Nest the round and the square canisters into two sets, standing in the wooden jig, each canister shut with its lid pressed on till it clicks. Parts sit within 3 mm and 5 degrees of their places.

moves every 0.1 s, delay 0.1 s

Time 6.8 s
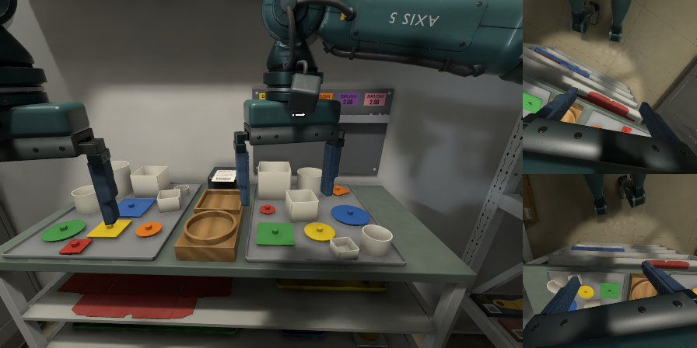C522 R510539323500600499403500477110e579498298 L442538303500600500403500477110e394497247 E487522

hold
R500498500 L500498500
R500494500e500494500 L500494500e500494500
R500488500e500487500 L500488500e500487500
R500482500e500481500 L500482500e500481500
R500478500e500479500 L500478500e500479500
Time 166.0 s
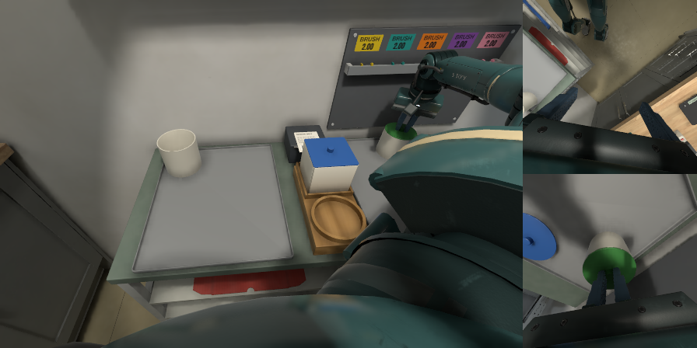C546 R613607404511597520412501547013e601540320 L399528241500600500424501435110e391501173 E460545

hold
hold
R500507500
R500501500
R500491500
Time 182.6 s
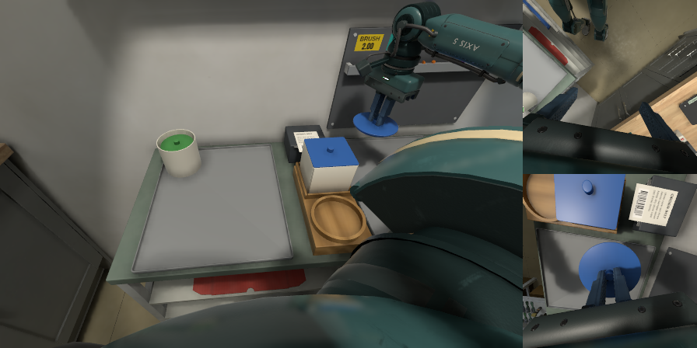C546 R569583379502600500456501590014e605534314 L399527240500600500424500435110e390501172 E460545

R446498506
R447498506
R446498507
R446497507
R447497507
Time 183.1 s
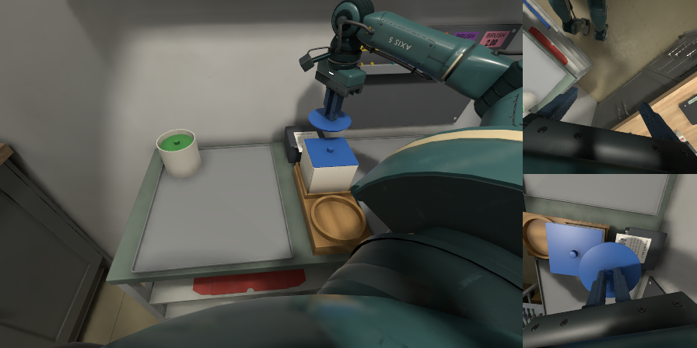C546 R540582382502600499456501590014e590541330 L399527240500600500424500435110e390501172 E460545

R447497507e463508526
R447498506e462504523
R446497506
R447497507
R446498507
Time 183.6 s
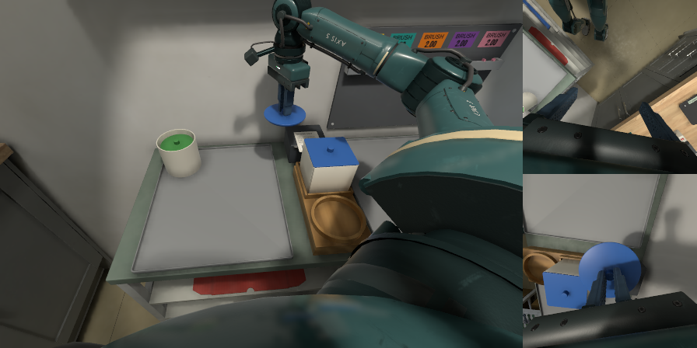C546 R511580386502600499456501590014e568544342 L399527240500600500424500435110e390501172 E460545

R447499506
R450504506
R455513506
R466524505
R478531503
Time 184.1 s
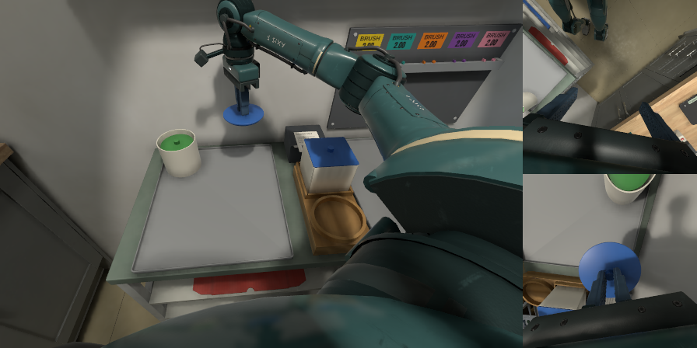C546 R486585389502600499456501590014e545546347 L399527240500600500424500435110e390501172 E460545

R490527501
R497518500
R500509500500500501500
hold
hold
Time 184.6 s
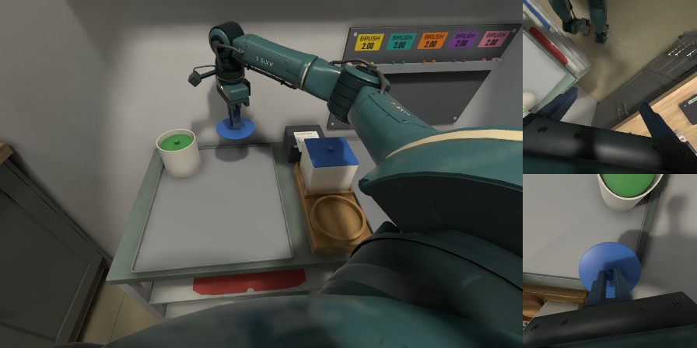C546 R483594389501600500456501590014e543549347 L399527240500600500424500435110e390501172 E460545

hold
B501502501
B504508506
B508517512
B512524516
B515529518
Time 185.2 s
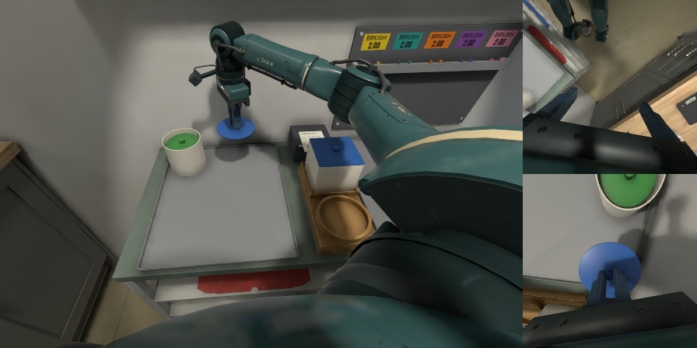C546 R483594389501600499456501590014e540549346 L399527240500600500424500435110e389501171 E460545

B515529519
B513526518
B510520514
B506512508
hold
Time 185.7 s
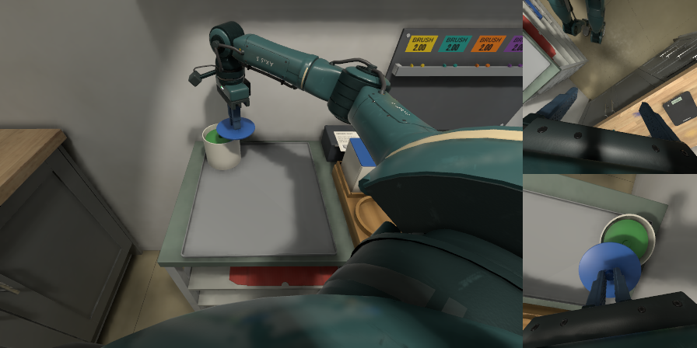C546 R484594389501600500456501590014e543549347 L399528241501600500424501435110e390501172 E460545

hold
hold
hold
hold
R500500500
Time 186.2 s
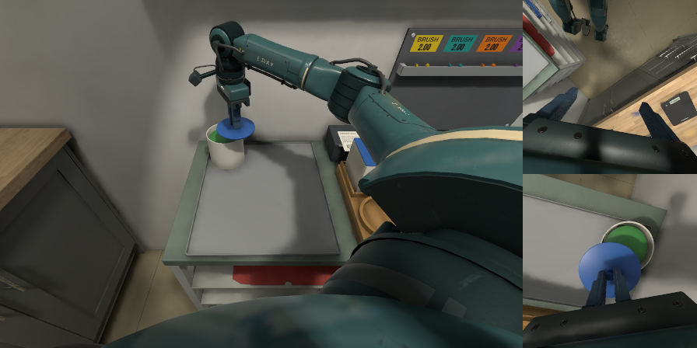C546 R483594389501600500456501590014e543549347 L399527240500600500424500435110e390501172 E460545

hold
hold
hold
R500502500
R500503500
R500503500
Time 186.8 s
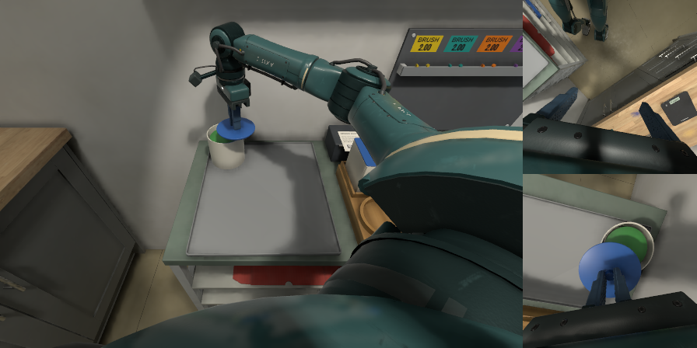C546 R483595389501600500456501590014e543549347 L399527240500600500424500435110e390501172 E460545

hold
hold
hold
R494501503
R488502507
R484503510
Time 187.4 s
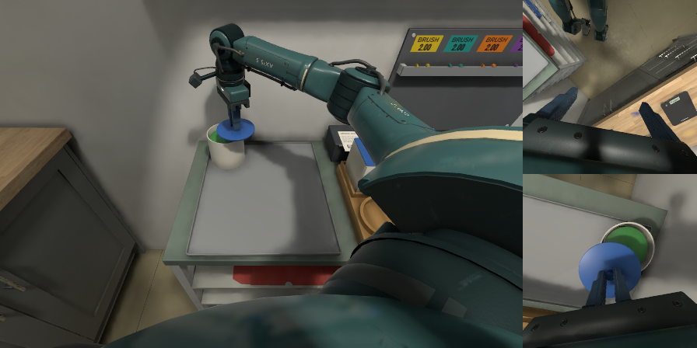C546 R482595390501600499456501590014e540549347 L399527240500600500424500435110e390501172 E460545

R483504511
R484506511
R487508509
R493509505
R498509502
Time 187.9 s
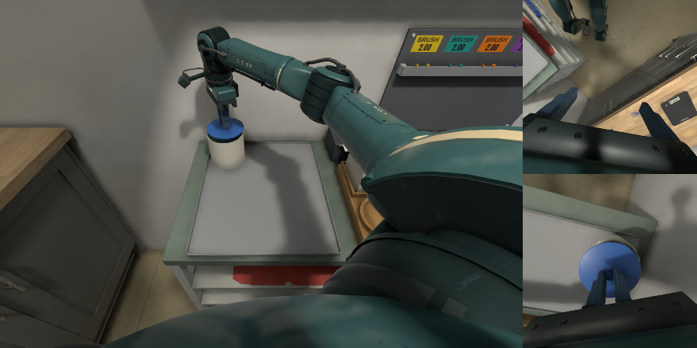C546 R474599395501600499456501590014e529549346 L399527240500600500424500435110e390501172 E460545

R500509500
R500509500
R500509500
R500509500
R500510500
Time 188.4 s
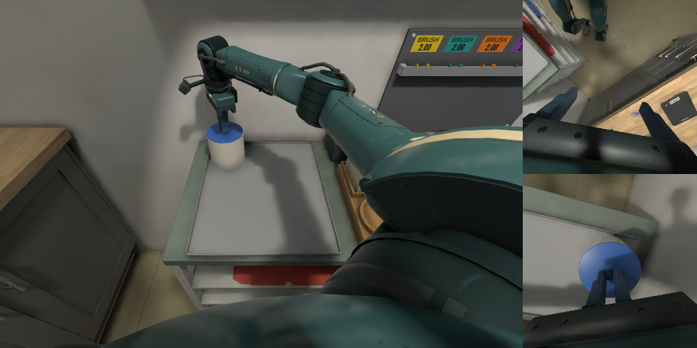C546 R474602396501600500456501590014e528550346 L399527241500600500424500435110e390501172 E460545

R500512500
hold
hold
R499507500
R499501500
R500491499
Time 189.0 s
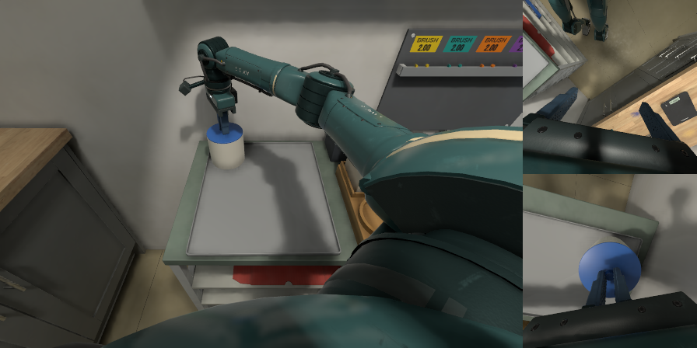C546 R474603396501600500456501590014e528550345 L399527240500600500424500435110e390501172 E460545

R500480499
R500469500
R500466500
R499469500
R499476500
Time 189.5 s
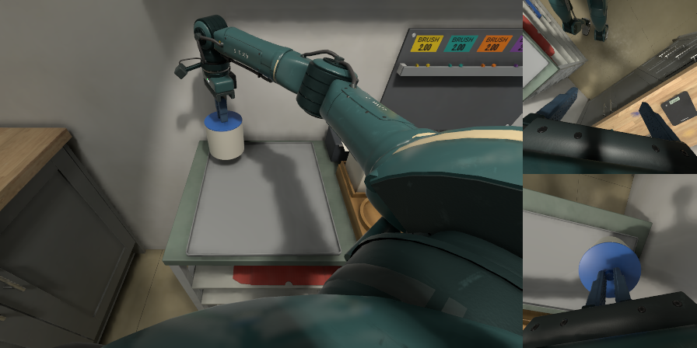C546 R474589396501600499456501590014e528544346 L399527240500600500424500435110e390501172 E460545

R500486500
hold
hold
hold
R500499499 L500499499
Re500498500 L500495499e500495500
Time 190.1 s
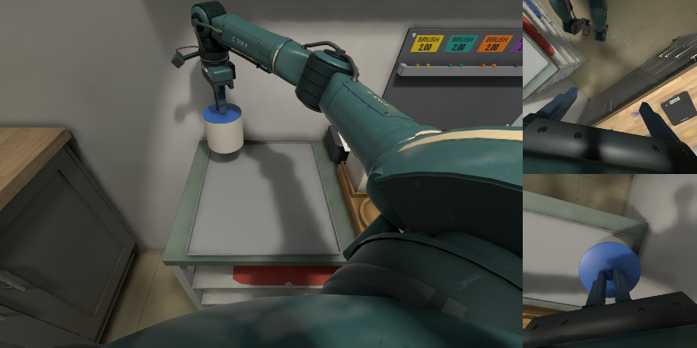C546 R474586396501600499456501590014e528543346 L399527240500600500424500435110e390501172 E460545

R500500500e500495500 L500491500e500490500
R500500500e501492500 L500487500e500486500
Re501492500 L500485500e500484500
Re501490499 L500483500e500483500
Re500490499 L500483499e500483500
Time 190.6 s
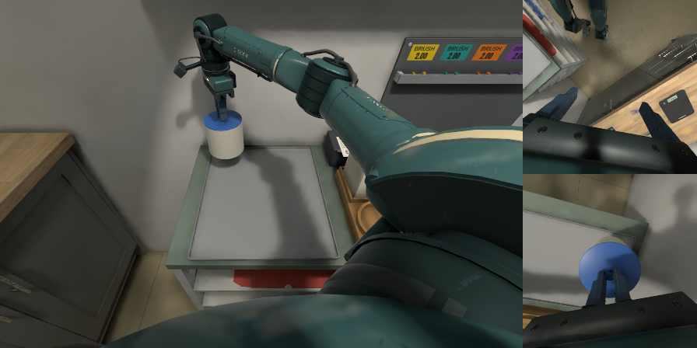C546 R474594396501600499456501590014e528546346 L399527241500600500424500435110e390501172 E460545

R500498500e500491499 L500485499e500485500
Re500492499 L500488500e500488500
L500492500e500492500
hold
hold
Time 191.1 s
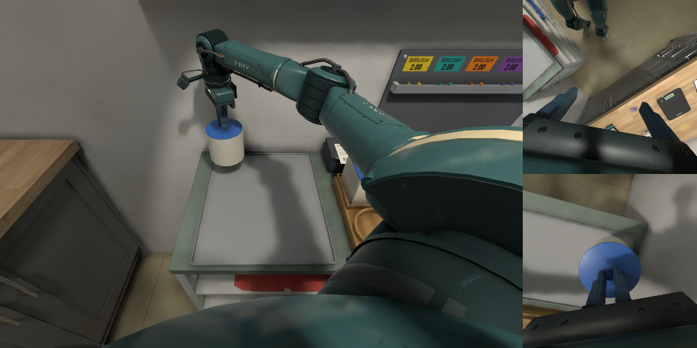C546 R474599396501600499456501590014e528549345 L399527241500600500424500435110e390501172 E460545

hold
hold
R500491499
R502483498
R508473495
R516468490
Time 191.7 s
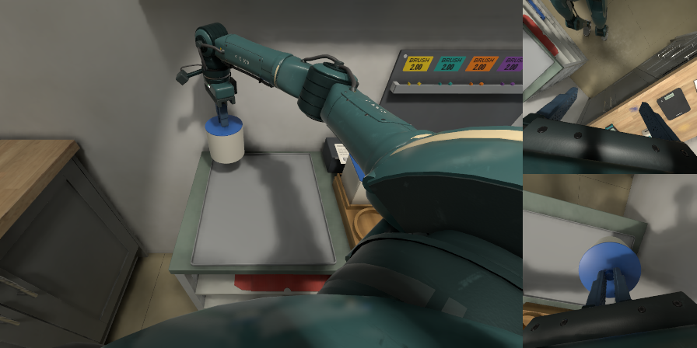C546 R475593395501600499456501590014e531546346 L399527241500600500424500435110e391501172 E460545

R529471483
R540479477
R546485473
R547487472
R547489471 L500500499
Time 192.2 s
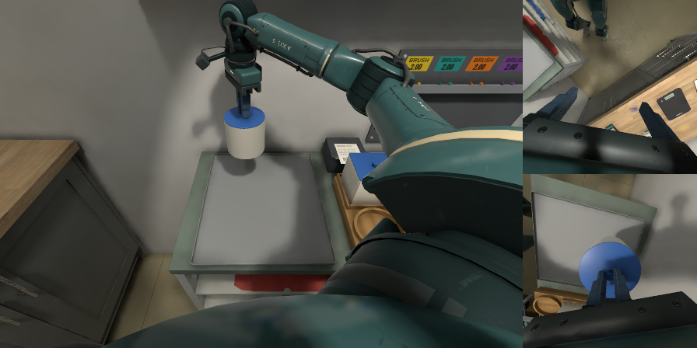C546 R495582383501600500456500590014e557545345 L399527241500600500424500435110e390501172 E460545

R547488472
R547488472
R547488472
R547489471
R547489471
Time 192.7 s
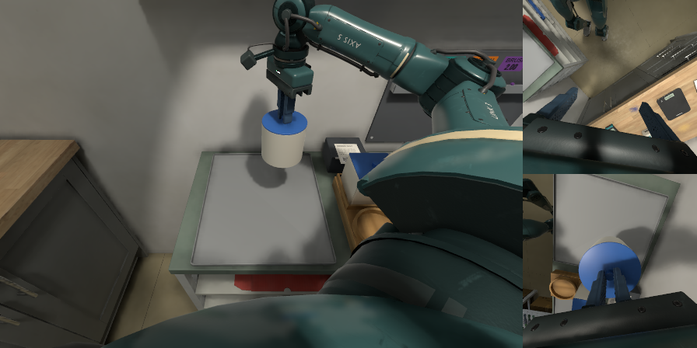C546 R521576368501600500456500590014e584542334 L399527240500600500424500435110e390501172 E460545

R547489472
R547488472
R547488472
R547488472
R548488472
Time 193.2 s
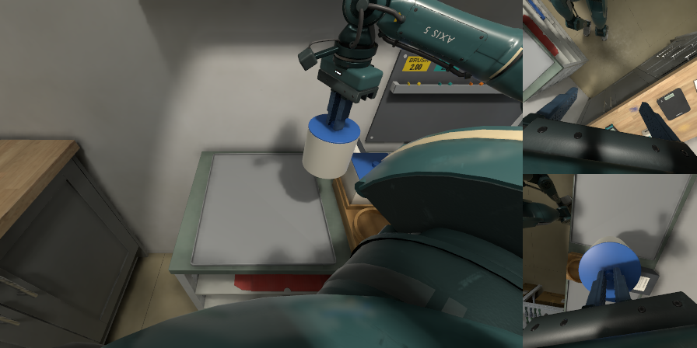C546 R546570353501600500456500590014e606534312 L399527240500600500424500435110e390501172 E460545

R547488472
R547489472499501500500e522480441
R547490472e517478437
R547492472e510476435
R546497472500500499500e505485439
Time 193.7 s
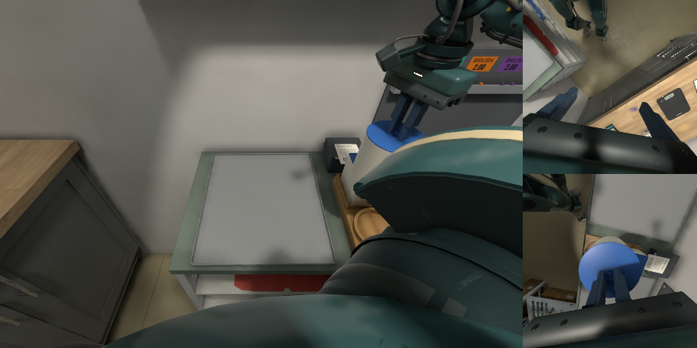C546 R571565337500600499457501590014e616524280 L399527240500600500424500435110e390501172 E460545

R542509475e503502448
R535523480e502515459
R524538487e501517472
R513547492e500513485
R505548497e501509493
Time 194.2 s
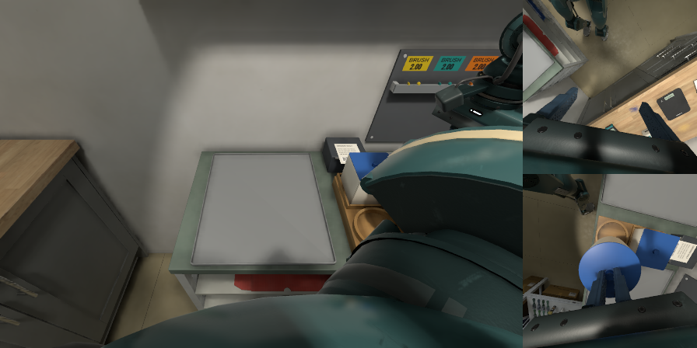C546 R587581328501600499457501590014e617529260 L399527240500600500424500435110e390501172 E460545

R501543499
R499531500e500497504
R499518500
R500507499
hold
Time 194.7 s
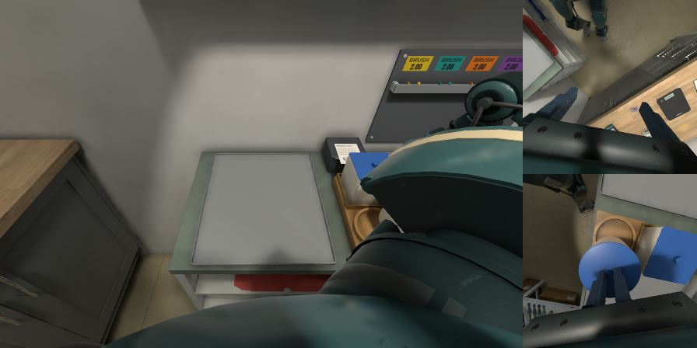C546 R588596327501600499457501590014e617529260 L399527240500600500424500435110e390501172 E460545

hold
hold
hold
R493499501
R487500501
R482501502
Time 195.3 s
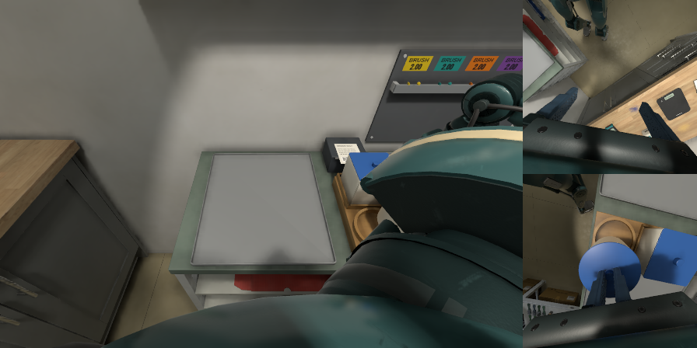C546 R585596328501600499457501590014e618529262 L399527240500600500424500435110e390501172 E460545

R480503502
R481505501
R484506501
R491506501
R497506500
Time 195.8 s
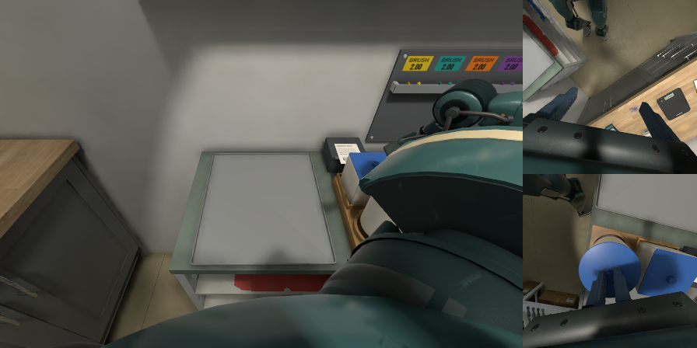C546 R577599328501600499457501590014e618529269 L399527240500600500424500435110e390501172 E460545

R500506500
R500506500e501504500
R500507499
R499507499
R500506500
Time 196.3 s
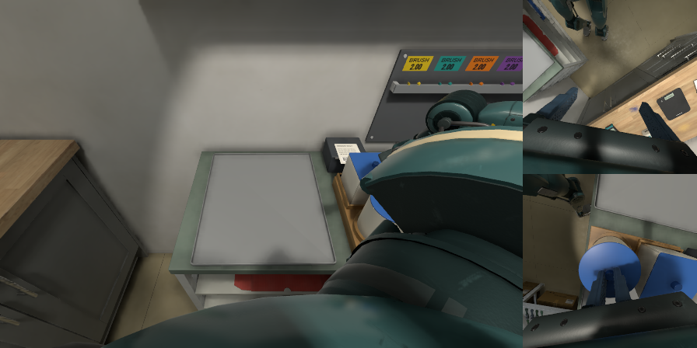C546 R577604328501600499457501590014e618530270 L399527240500600500424500435110e390501172 E460545

R500505500
hold
hold
R500500500
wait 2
R500499500
R500499500500500500513
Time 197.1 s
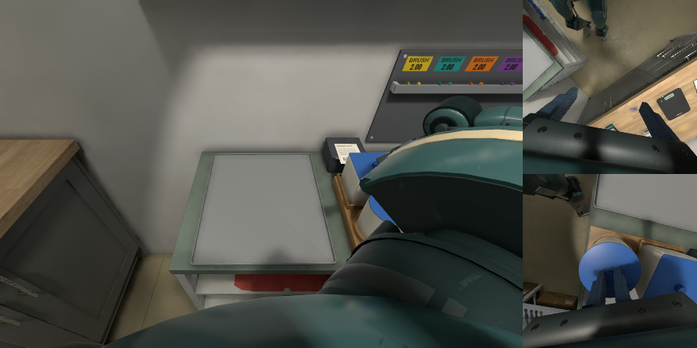C546 R577605328501600499457501590014e618530270 L399527240500600500424500435110e390501172 E460545

hold
hold
hold
hold
hold
R500494500500500500540
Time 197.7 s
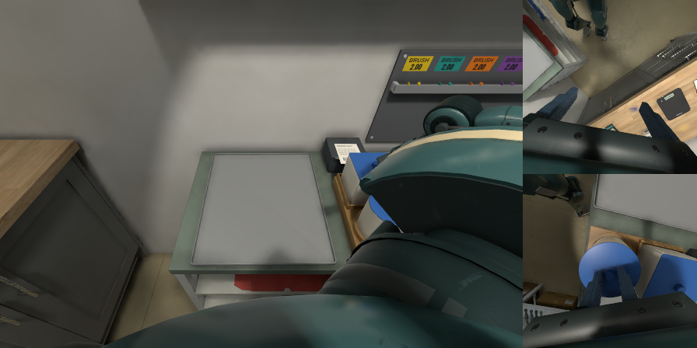C546 R577605328501600499457501590027e618530270 L399527240500600500424500435110e390501172 E460545

R500488500500500500540
R499478499500500500540
R496469500500500500540e500500496
R487466500500500500540
R477469500500500500540
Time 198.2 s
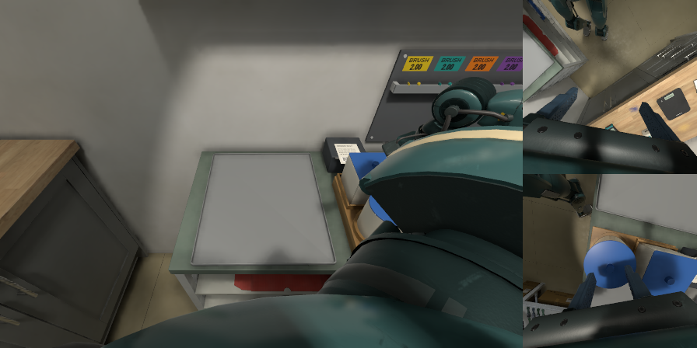C546 R575594329501600500457501590060e618530269 L399527240500600500424500435110e390501172 E460545

R470476500500500500540
R468484500500501500536
R475491499
R485495499
R493497500
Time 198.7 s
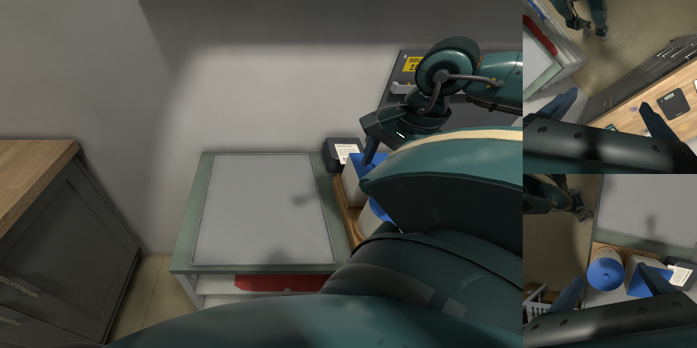C546 R561584328502600500458501591105e617529280 L399527240500600500424500435110e390501172 E460545

R498499500
hold
hold
hold
hold
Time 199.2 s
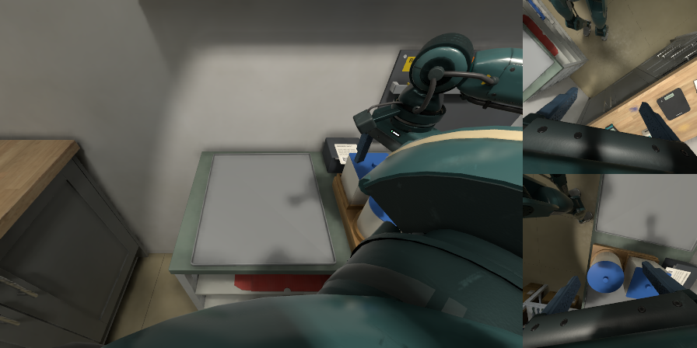C546 R560584328501600500457501590110e617529281 L399527240500600500424500435110e390501172 E460545

hold
hold
hold
hold
hold
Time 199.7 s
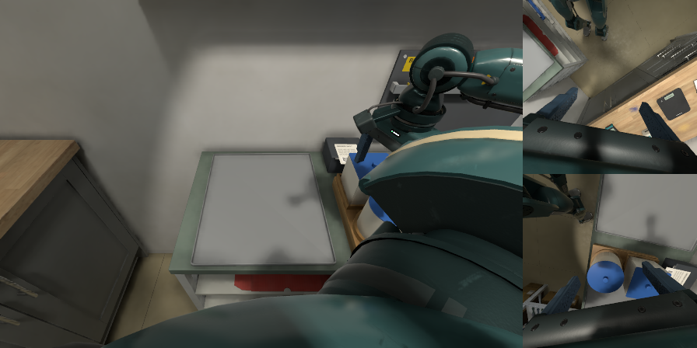C546 R560584328501600500457501590110e617529281 L399527240500600500424500435110e390501172 E460545

done
